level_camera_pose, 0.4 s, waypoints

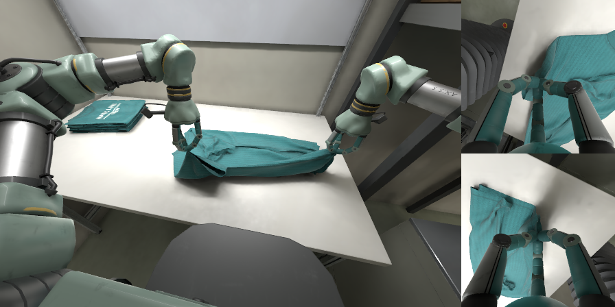R 369 368 394, 0 100 0, -36 0 -93, 1, tips 0 -10 144, 8 4 143, -7 3 142. L -138 325 359, -4 98 -20, -70 12 71, 0, tips 0 7 142, 7 0 142, -4 -3 143. Base. Camera 501, 0 70 72, 100 0 0
R592592349500600500464500407001t500500500i500500500m500500500 L465581340496598480430512571000t500500500i500500500m500500500 B500500500

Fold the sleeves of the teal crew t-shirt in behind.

R592592350501600501464501407023t500523484i472484475m528485476 L466581341496598480430512571026t500480486i472512477m527516474
